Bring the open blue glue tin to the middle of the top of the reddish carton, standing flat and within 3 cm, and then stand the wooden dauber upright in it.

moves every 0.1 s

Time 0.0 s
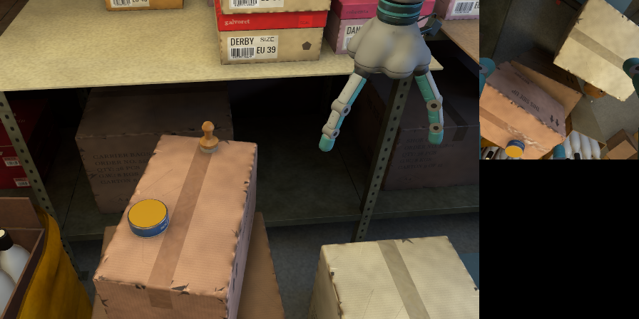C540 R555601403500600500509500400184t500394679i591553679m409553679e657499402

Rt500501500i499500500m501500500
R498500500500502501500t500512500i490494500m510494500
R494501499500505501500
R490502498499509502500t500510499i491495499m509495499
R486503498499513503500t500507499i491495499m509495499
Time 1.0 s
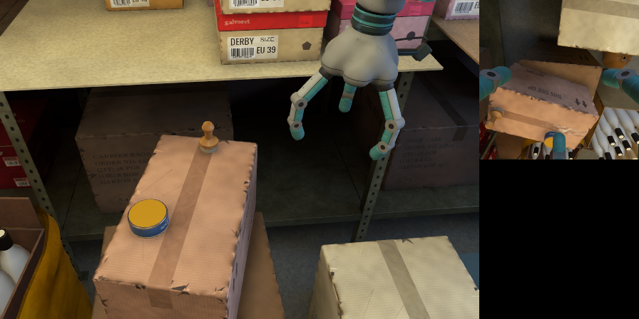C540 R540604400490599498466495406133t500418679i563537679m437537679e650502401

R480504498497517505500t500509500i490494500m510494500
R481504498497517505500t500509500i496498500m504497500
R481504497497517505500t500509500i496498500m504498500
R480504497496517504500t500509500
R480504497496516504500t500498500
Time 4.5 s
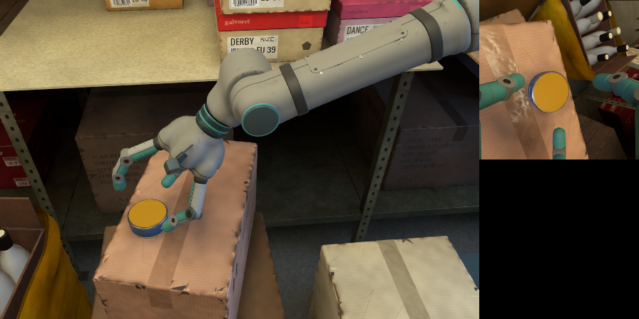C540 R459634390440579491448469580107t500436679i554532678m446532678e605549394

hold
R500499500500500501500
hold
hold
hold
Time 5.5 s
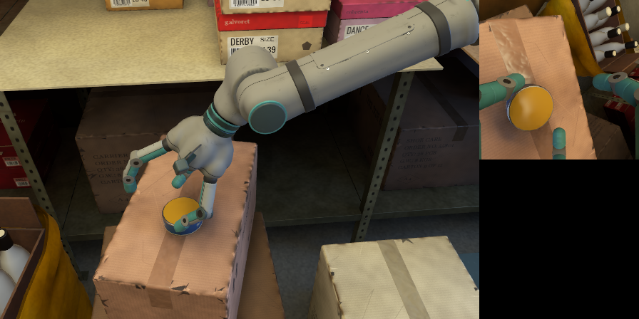C540 R465635390444583492446472580107t500436679i554532678m446532678e606546394

R520501502501500494500
R514501501501499495500
R508501501
hold
hold
hold
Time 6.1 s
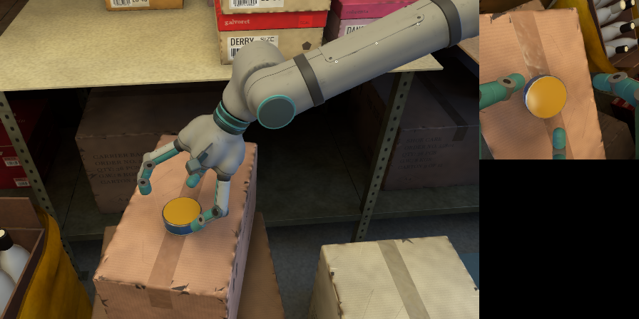C540 R470635391449586492444474579107t500436679i554532678m446532678e608542394

R498507499501501498500
R496515499501501496500
R496518498501500495500
R495513499500500496500t500506500i495497500m505497500
R497509499500500498500t500512500i490494500m510494500
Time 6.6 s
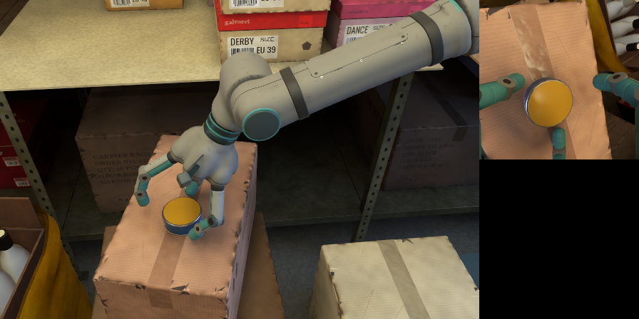C540 R469642390455589493443477579105t500437679i554531678m446531678e604551394

R499504500t500512500i490494500m510494500
Rt500512500i490494500m510494500
Rt500511500i490494500m510494500
Rt500502499i498499499m503498499
Rt500504498i497498499m506495498
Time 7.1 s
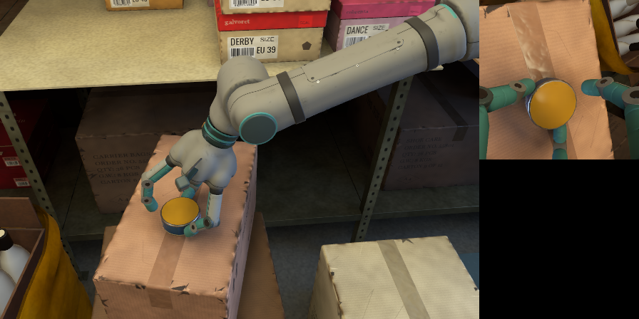C540 R468643390455589493443477579076t500452679i539523678m457526679e604552393

Rt500505498i495497498m508493497
Rt500506498
Rt500509498i493496498m509493497
Rt500509498i495497499m508493498
Rt500508499i496497499
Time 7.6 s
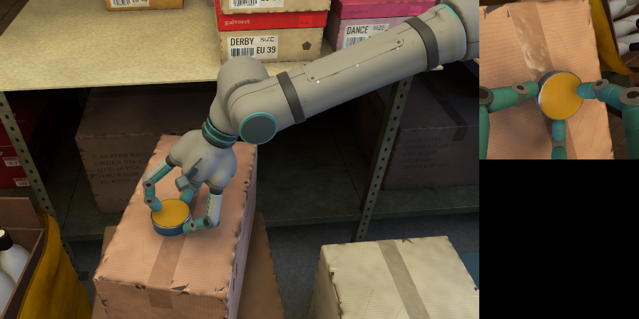C540 R468643390455589493443477579059t500459677i533519676m466519676e604552393

R500499501t500505500i496498500m506497500
Rt500505500i496498500
hold
Rt500502501i500500501
Rt500500501m500500501
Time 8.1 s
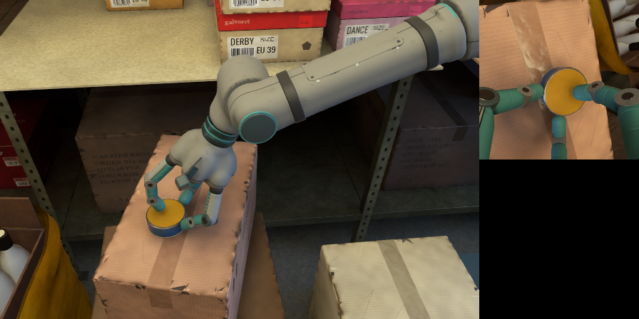C540 R468643390455589493443477579049t500465678i529517677m471517677e604552394

Rt500499501i503501502m498501502
hold
Rt500495501i505503501m495503501
Rt500493501i507504501m494504501
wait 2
R499492500500500501500t500490500i509505500m491505500
